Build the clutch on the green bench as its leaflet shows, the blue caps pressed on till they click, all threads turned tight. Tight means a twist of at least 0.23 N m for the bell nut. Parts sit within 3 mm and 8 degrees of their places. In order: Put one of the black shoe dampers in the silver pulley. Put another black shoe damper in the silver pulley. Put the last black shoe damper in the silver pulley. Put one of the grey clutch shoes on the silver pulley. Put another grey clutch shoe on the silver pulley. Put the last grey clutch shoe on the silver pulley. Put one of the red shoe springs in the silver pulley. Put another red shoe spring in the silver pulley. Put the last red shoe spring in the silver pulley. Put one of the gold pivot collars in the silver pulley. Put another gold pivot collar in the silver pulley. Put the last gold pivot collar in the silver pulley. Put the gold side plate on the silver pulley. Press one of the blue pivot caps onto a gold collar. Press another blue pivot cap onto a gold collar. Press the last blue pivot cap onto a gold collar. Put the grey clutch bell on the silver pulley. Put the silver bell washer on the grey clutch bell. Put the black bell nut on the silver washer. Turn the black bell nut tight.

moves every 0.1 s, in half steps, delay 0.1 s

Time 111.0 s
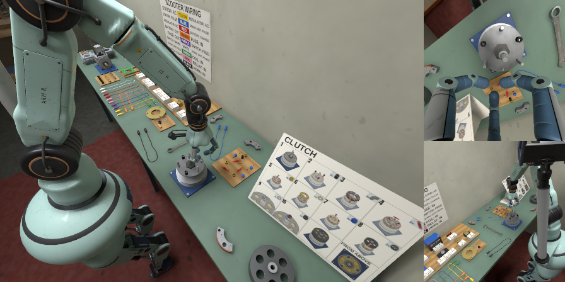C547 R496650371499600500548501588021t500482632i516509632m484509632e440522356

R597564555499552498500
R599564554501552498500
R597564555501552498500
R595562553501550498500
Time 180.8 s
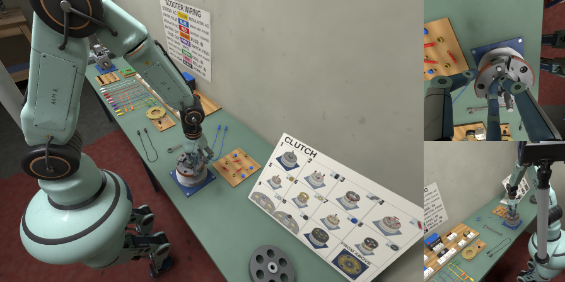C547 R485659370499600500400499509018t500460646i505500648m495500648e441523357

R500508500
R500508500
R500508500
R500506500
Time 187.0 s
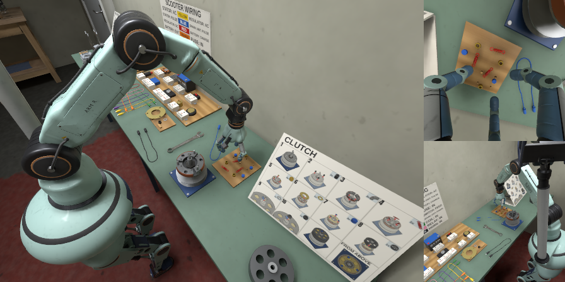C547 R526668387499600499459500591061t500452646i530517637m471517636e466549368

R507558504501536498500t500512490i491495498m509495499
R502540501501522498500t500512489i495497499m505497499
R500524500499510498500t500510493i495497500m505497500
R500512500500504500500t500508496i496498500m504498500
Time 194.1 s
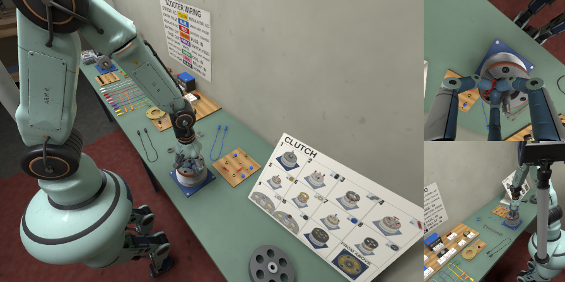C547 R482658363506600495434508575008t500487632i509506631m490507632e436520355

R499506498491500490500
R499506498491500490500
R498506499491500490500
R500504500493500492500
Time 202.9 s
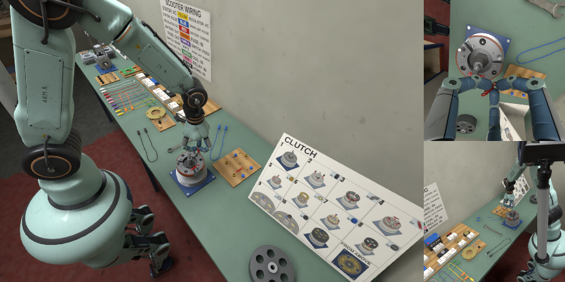C547 R483646374500600500593499538008t500487632i510506632m490506632e428516354

R440524488499522502500
R462540492499520502500i500498499
R478550496501516502500i501498499m500498499
R491540498500508500500
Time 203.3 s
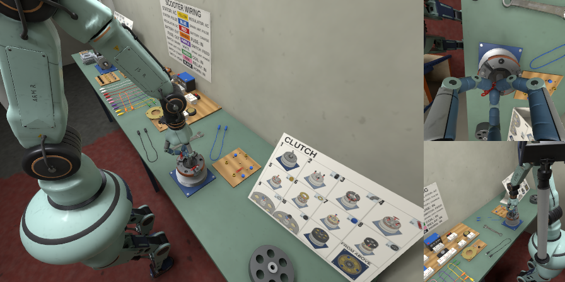C547 R471652372500600500597500523008t500487632i510506632m490506632e428517355

R498524499500504500500
hold
R500504500
hold
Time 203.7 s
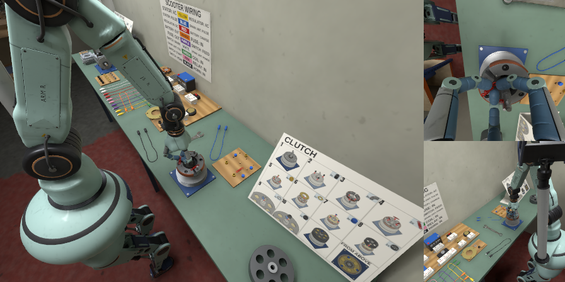C547 R471657371500600500598500520009t500487632i511505632m489506632e431518356

hold
hold
R500500500499498498500
R499502502502496493500
R499504502503494489500
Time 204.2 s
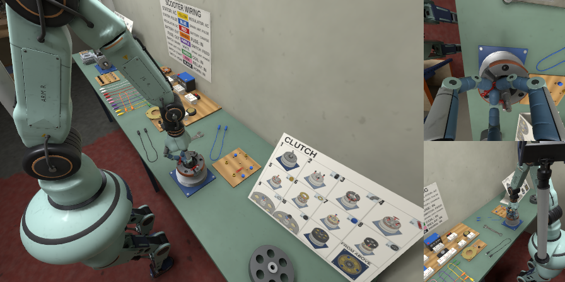C547 R471657372501600501598499521009t500487632i511505632m489506632e430518356

R499504502503494489500
R499506502503494489500
R499506502503492489500
R498506501503492489500i498500499
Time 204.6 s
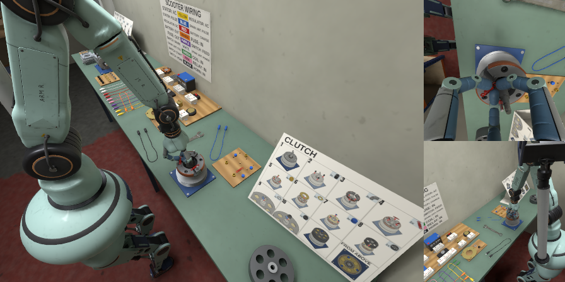C547 R471658372509599503596490526009t500487632i511505632m489506632e429517356

R498506501502494487500
R501506502502494487500
R501504502503492489500
R501506502502494493500
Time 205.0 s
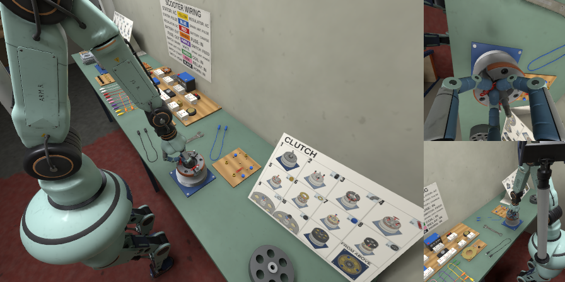C547 R471659373518598506593481530009t500487632i511506632m489506632e428517357

R501508502
R500510500
R500510500
R500508500
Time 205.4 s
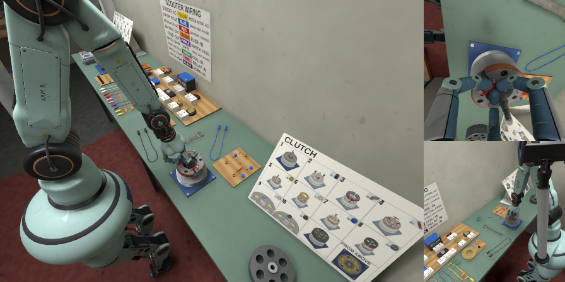C547 R471661373520598507592478532009t500487632i510507631m489506632e430518357

R500498500i500497500
Rm502498498
R500500500
hold
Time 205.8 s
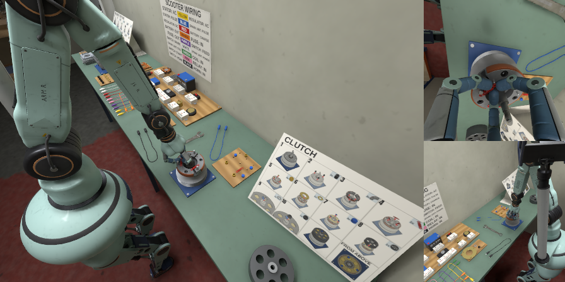C547 R471661373520598507592478532009t500487632i510506631m488506632e430518357

hold
hold
R500494500m503498498
R500486500t500502499
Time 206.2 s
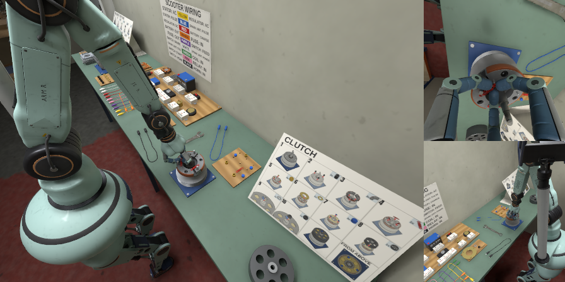C547 R471661373520598507592479532009t500487632i510506631m488506632e429518357

R500482500
R500482500t500501499i500500501m501498498
hold
Rm501498499
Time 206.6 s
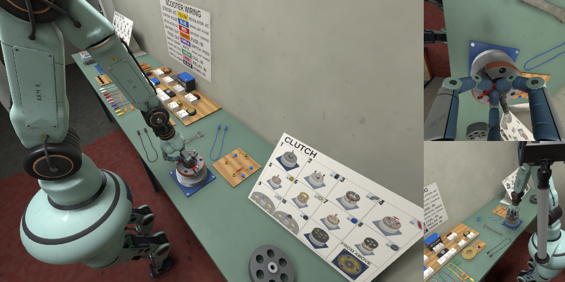C547 R471657373521598507592478532009t500487632i511505632m489506632e426516355

R500500500t500501500i498500499
hold
hold
R500492500
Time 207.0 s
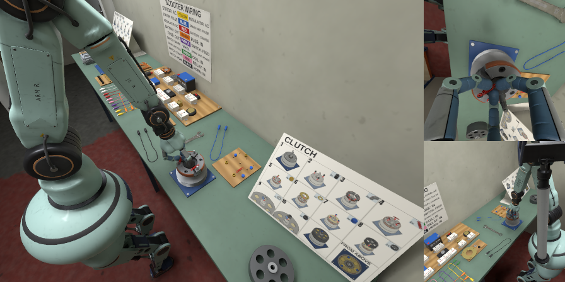C547 R471657373520598507592479532009t500487632i510505632m488505632e426516355

R500480500
R504462501499494502500
R511450501497490505500
R528454504495488506500
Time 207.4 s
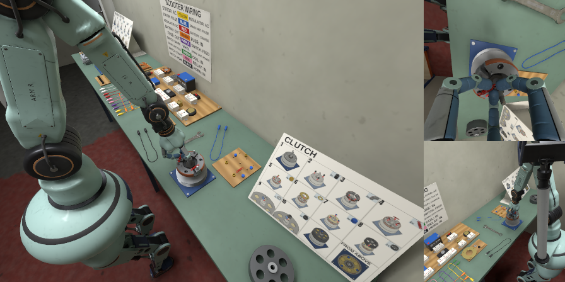C547 R472651373519598507592480535009t500487632i510506632m488505632e419513352

R546464507495486506500
R568486511495484506500
R586506515493482506500
R596522516494482508500t500502499i499498499m503499499
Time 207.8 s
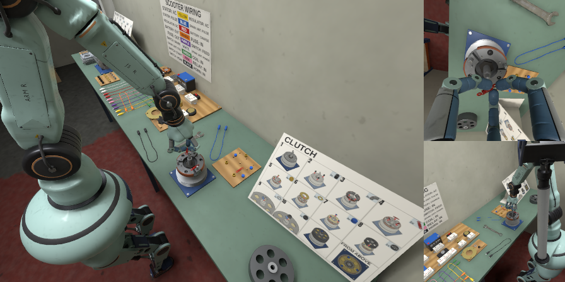C547 R483645375514599505588485546009t500487632i510506632m488505632e426516354

R599530517496482507500
R594542516495482506500
R586556515495480506500
R570572511496480507500
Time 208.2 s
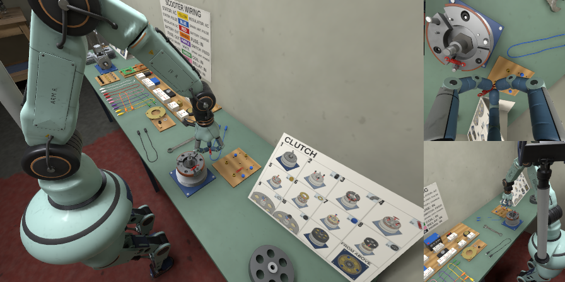C547 R504653378507600502581493558008t500488632i510505632m489506632e447528360

R552584508496480507500
R533594507497480505500t500502499i498498498m503498498
R518594503499484504500
R506582500
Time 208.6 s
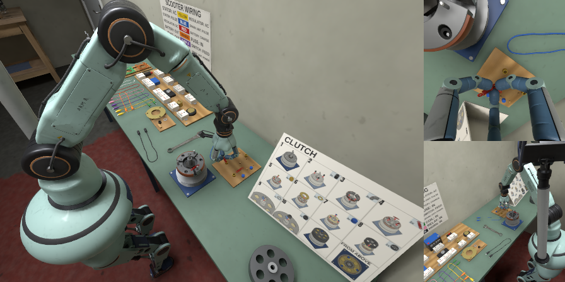C547 R514672380500600500572500570008t500488632i510504631m490506632e463543365

R500564500500498500500
R498542501m502497498
R500524500
R500512500
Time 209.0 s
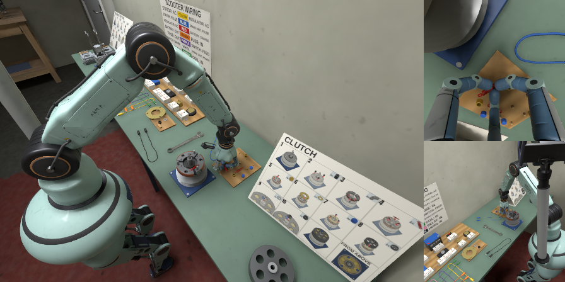C547 R515685380499600500570500571007t500488632i510504631m490506632e468550366

R500502500499500498500
hold
hold
R500500500i499499500m501498499
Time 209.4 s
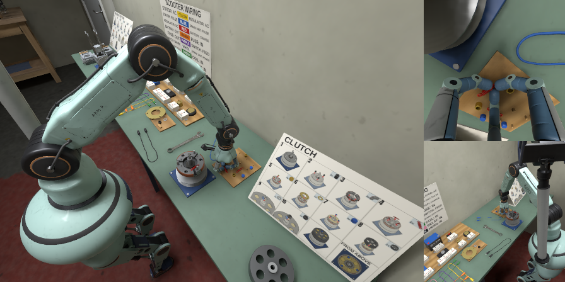C547 R515685380500600500570500571007t500488632i510504631m490506632e468550366

Rt500501500i499500500m500499500
Rt500499500i501501500m499501500
Rt500496500i503502500m497502500
Rt500494500i505503500m495503500
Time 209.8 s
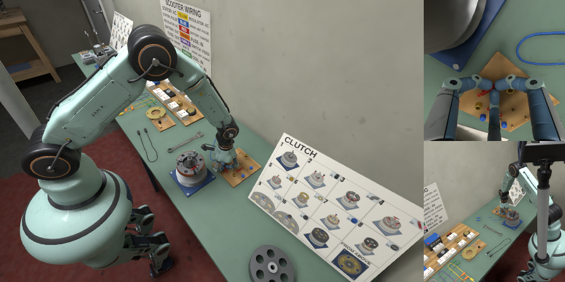C547 R515685380500600500570500571008t500487632i510505631m489506632e468550366

Rt500494500i506504501m494503500
hold
Ri503503501
hold
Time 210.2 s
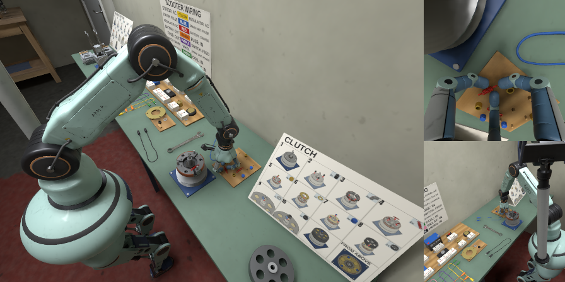C547 R515685380500600500570500571022t500481632i516509632m483510632e468550366

hold
R500498500
R500492500
R500484500
R500472500
